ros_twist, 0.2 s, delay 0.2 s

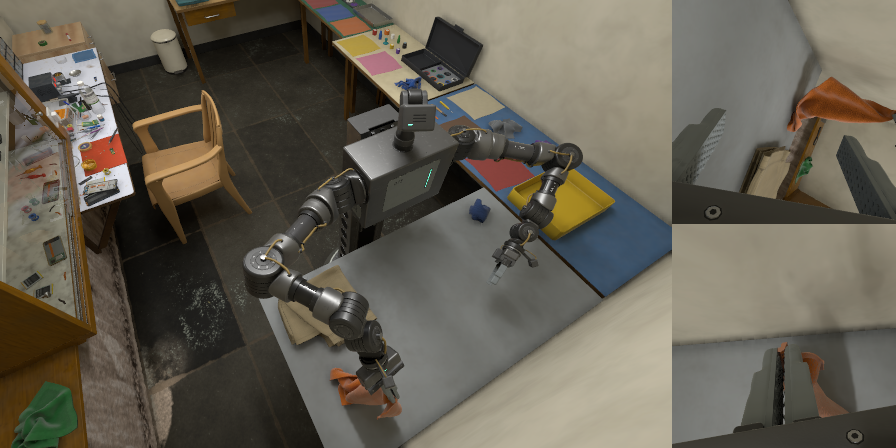R 636 -411 1094, 65 9 -75, 13 -99 -1, 4. L 509 136 967, 34 -81 -47, 18 -44 88, 88. Base. Camera 653 -599 2038, -49 28 -83, 49 87 1

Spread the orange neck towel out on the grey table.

right_twist: {linear: {x: -0.049, y: 0.099, z: 0.096}, angular: {x: 0.05, y: -0.13, z: 0.17}}
right_gripper: {position: 0.000}
left_twist: {linear: {x: 0.022, y: -0.016, z: -0.009}, angular: {x: -0.46, y: -0.19, z: 0.07}}
left_gripper: {position: 0.088}
cmd_vel: {linear: {x: 0.000, y: 0.000}, angular: {z: 0.00}}
